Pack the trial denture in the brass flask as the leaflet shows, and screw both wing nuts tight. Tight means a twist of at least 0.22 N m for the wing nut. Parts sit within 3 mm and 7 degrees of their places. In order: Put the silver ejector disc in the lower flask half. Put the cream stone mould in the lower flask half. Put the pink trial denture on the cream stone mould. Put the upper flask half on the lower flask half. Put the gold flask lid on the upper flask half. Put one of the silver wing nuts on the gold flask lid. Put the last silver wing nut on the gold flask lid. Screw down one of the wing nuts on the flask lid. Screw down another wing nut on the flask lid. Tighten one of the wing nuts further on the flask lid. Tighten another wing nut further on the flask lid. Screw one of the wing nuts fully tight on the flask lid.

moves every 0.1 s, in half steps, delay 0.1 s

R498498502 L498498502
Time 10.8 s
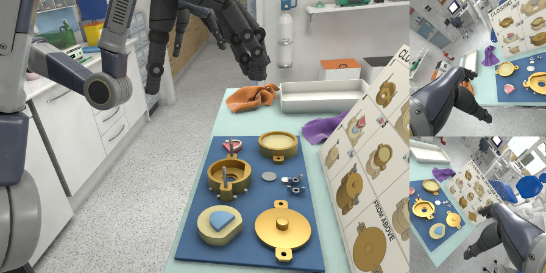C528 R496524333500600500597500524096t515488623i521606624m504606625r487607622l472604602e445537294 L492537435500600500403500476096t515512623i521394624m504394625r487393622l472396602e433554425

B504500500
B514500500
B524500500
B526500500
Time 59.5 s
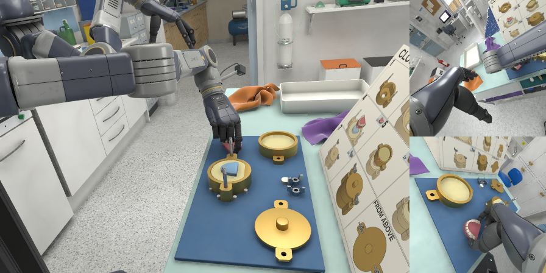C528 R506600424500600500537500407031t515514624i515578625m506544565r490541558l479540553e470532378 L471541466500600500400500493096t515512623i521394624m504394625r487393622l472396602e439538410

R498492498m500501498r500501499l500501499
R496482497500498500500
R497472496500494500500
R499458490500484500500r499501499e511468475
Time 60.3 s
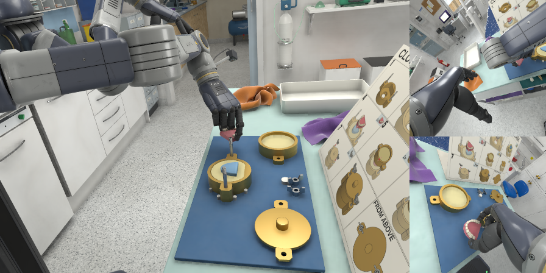C528 R506588421500600500557500418032t515514624i515578625m506545563r490542556l478541551e474523369 L471541466500600500400500493096t515512623i521394624m504394625r487393622l472396602e439538410

R496462467500436500500e509456414
R496468465500434502500e503466412
R496470467500434502500e496466405
R496476467500434500500e490474404
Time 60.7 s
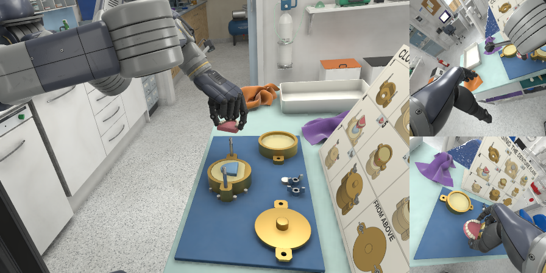C528 R506579414500600500589500454032t515514624i515578625m506545563r490542556l478541551e476514349 L471541466500600500400500493096t515512623i521394624m504394625r487393622l472396602e439538410

R496480467500434500500e484484403
R496486469500434500500e478492404
R498494469500432500500e472502404
R498496467502432500500e466508407
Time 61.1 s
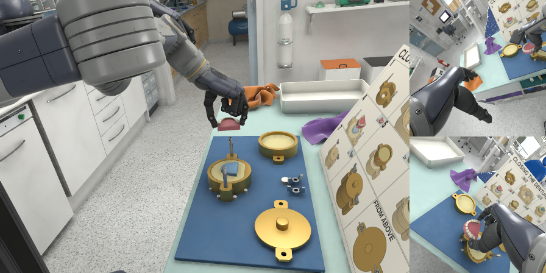C528 R505575407500600499600500504032t515514624i515578625m506545563r490542556l478541551e473509328 L471541466500600500400500493096t515512623i521394624m504394625r487393622l472396602e439538410

R496498467502434500500e463512414
R494500467500434502500e463520425
R496502469500434502500e466524437
R498506469500434500500
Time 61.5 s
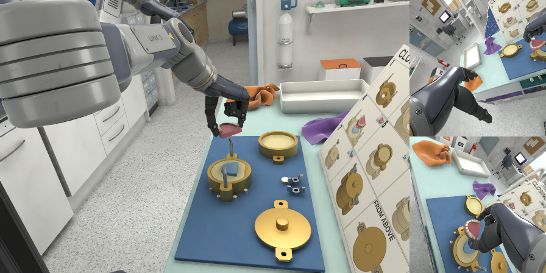C528 R505575398500600499581501559032t515514624i515578625m506545563r490542556l478541551e463513306 L471541466500600500400500493096t515512623i521394624m504394625r487393622l472396602e439538410

R498514469500432500500
R498524469500434500500
R498534471500438498500
R497538477500448498500e495560495
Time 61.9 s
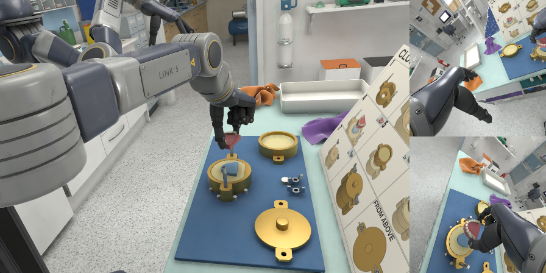C528 R505578392500600500548501588032t515514624i515578625m506545563r490542556l478541551e459522299 L471541466500600500400500493096t515512623i521394624m504394625r487393622l472396602e439538410

R496538483500462500500e498546502
R497528492500478500500e501526504
R496518497500490500500e501514504
R498508500
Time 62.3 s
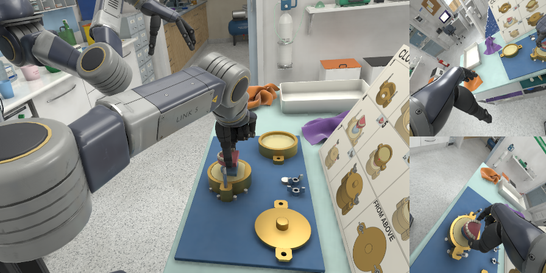C528 R505586388500600501520499598032t515514624i515578625m506545563r490542556l478541551e458532298 L471541466500600500400500493096t515512623i521394624m504394625r487393622l472396602e439538410

hold
hold
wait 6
R497498504
hold
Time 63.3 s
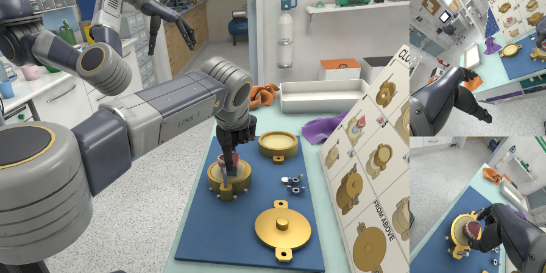C528 R505587388500600500519500598032t515514624i515578625m506545563r490542556l478541551e458533299 L471541466500600500400500493096t515512623i521394624m504394625r487393622l472396602e439538410

hold
hold
R498500502500500502500
R500502502
R500506502502500502500
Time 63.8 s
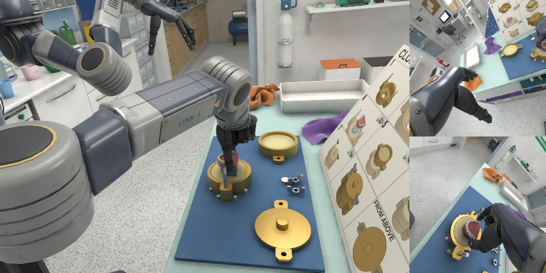C528 R505587388499600500519500598032t515514624i515578625m506545563r490542556l478541551e458533299 L471541466500600500400500493096t515512623i521394624m504394625r487393622l472396602e439538410

R498508502501500504500
R498510502
R498510502
R498510502
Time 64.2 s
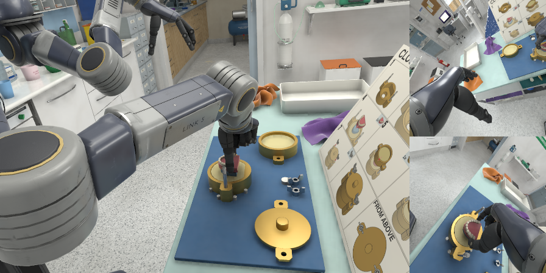C528 R505589388497600501519499598032t515514624i515578625m506545563r490542556l478541551e458535300 L471541466500600500400500493096t515512623i521394624m504394625r487393622l472396602e439538410

R498510502
R498510502
R498506502
hold
